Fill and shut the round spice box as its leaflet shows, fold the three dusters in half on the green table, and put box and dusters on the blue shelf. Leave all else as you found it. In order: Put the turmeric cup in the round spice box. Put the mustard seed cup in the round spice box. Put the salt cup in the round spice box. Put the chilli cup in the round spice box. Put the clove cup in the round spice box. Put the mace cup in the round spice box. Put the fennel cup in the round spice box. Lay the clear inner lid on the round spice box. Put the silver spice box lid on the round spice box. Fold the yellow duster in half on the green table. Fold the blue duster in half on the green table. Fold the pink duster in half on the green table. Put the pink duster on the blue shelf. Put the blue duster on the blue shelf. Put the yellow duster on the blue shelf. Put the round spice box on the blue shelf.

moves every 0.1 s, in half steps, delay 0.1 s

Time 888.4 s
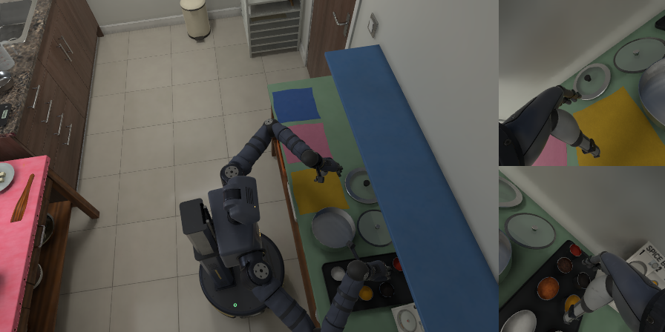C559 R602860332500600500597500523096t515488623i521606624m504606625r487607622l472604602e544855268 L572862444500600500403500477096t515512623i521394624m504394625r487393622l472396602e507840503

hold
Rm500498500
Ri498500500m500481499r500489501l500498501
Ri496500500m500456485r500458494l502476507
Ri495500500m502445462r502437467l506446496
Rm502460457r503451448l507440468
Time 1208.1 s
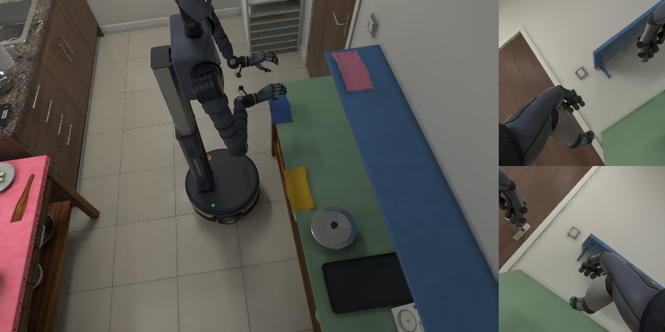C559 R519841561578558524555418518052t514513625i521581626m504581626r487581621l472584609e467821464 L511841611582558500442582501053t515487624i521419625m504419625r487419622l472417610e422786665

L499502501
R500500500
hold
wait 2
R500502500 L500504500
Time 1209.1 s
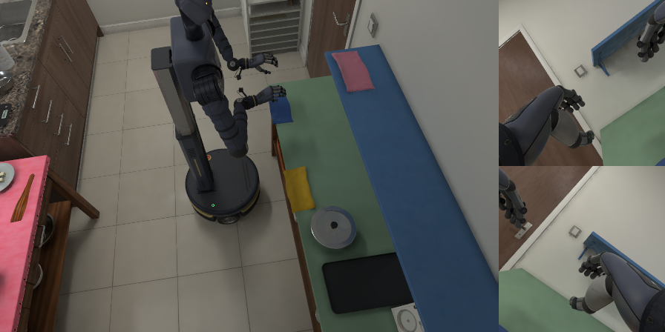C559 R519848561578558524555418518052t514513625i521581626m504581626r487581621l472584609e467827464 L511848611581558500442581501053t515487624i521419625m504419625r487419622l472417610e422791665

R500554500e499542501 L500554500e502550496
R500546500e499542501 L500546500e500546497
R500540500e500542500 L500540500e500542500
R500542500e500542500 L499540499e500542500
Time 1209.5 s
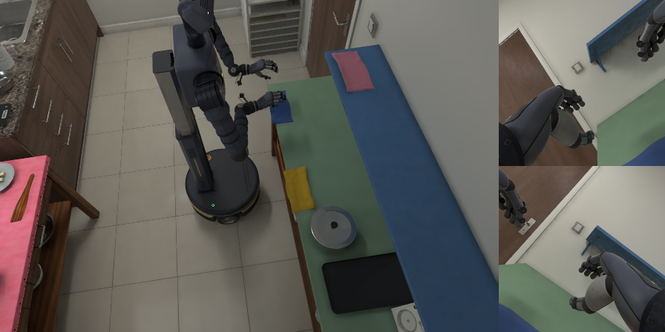C559 R519858561578558524555418518052t514513625i521581626m504581626r487581621l472584609e467836465 L511858611582557500443582502053t515487624i521419625m504419625r487419622l472417610e422801664

R500540500e500542500 L499540499e500542500
R500540500e500542500 L500542500e500542500
R499540499e500542500 L500540500e500542500
R499540499e501542499 L501538499e500540500
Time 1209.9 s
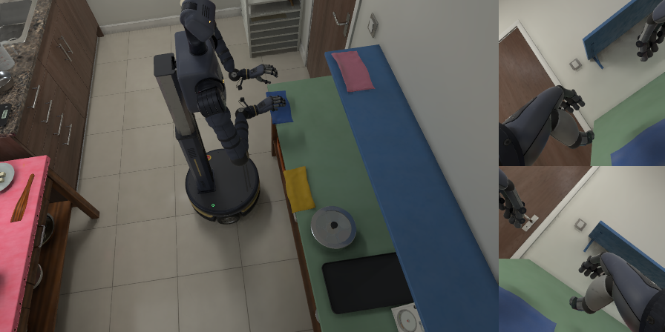C559 R519867561578558524555418518052t514513625i521581626m504581626r487581621l472584609e467845465 L511867611582557500443582502053t515487624i521419625m504419625r487419622l472417610e422811664

R500532500e501540499 L500532500e500536503
R500520500e501532499 L500520500e501524504
hold
hold
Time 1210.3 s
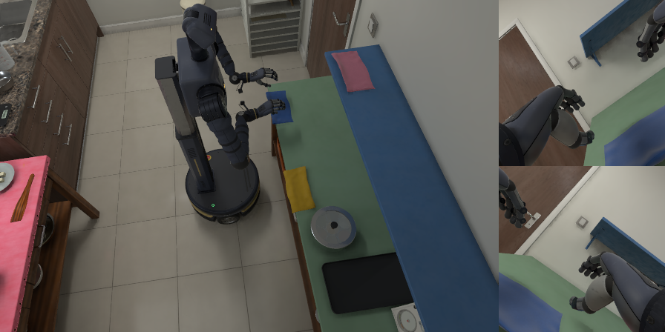C559 R519872561578558524555418518052t514513625i521581626m504581626r487581621l472584609e467852464 L511872611582558500442582502053t515487624i521419625m504419625r487419622l472417610e422816665

hold
hold
hold
R499504499499500499500 L497504500499500499500
R496506498500500497500 L494506500
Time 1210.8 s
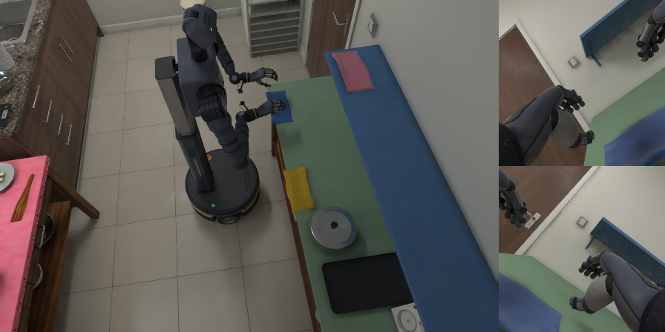C559 R519872561578558524555418518052t514513625i521581626m504581626r487581621l472584609e467851464 L511872611582557500443582502053t515487624i521419625m504419625r487419622l472417610e422816665

R492510500500500497500 L493510498500500497500
R489514499502500496500 L490514498502500496500
R489518499500500494500 L487518498500500494500
R487520498500500494500 L486520496500500494500
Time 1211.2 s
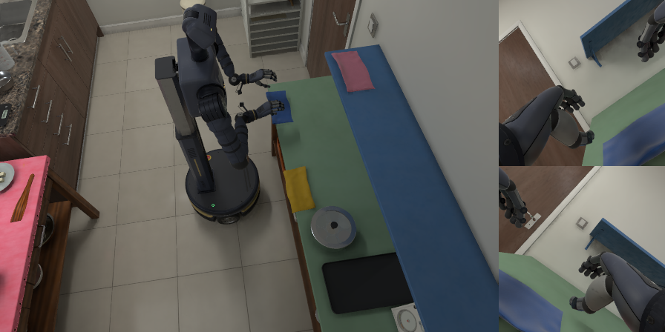C559 R517874561580555524552417518052t514513625i521581626m504581626r487581621l472584609e466852465 L509874611583555500445583502053t515487624i521419625m504419625r487419622l472417610e422818663

R483524496502500493500 L483524496500500492500
R480526496502500490500 L480526496502500490500
R479528497500500492500 L480528496502500490500
R480528496500500492500 L480528496500498492500
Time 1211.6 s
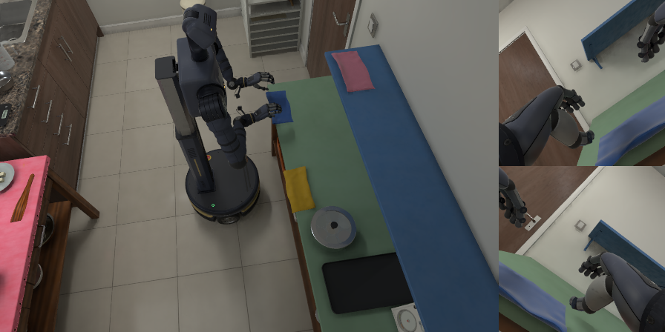C559 R514879560583550525547413517052t514513625i521581626m504581626r487581621l472584609e464853467 L506879610587550501450587503053t515487624i521419625m504419625r487419622l472417610e421823660

R482530498500500492500 L482530498500498492500
R483530496502500490500 L483530496500500492500
R485530498502500490500 L486530496502500493500
R487532498500500492500 L487532498502500493500
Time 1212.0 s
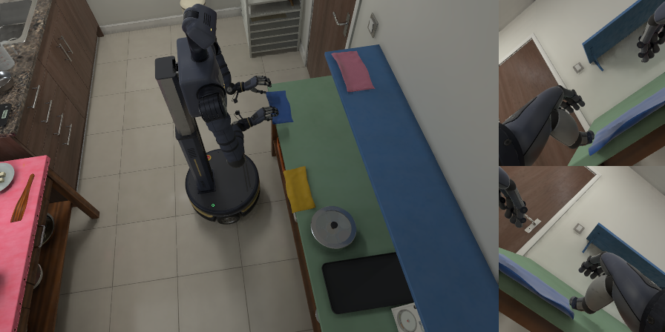C559 R510885559586544525541410516052t514513625i521581626m504581626r487581621l472584609e461854470 L502885609590544501456590503053t515487624i521419625m504419625r487419622l472417610e421828655

R492532500 L490534498500500494500
R493532498 L493532498500500497500
R499528499500500500500 L499528499
R504524499 L506524500
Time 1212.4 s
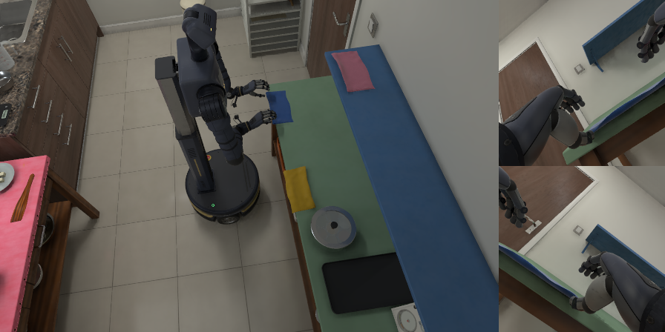C559 R508892559588541525538409516052t514513625i521581626m504581626r487581621l472584609e460855474 L500892609591541501459591503053t515487624i521419625m504419625r487419622l472417610e421833651

R510518502 L510518502
R511512503 L511512501
R511508501 L510508502
R508506500 L507504502
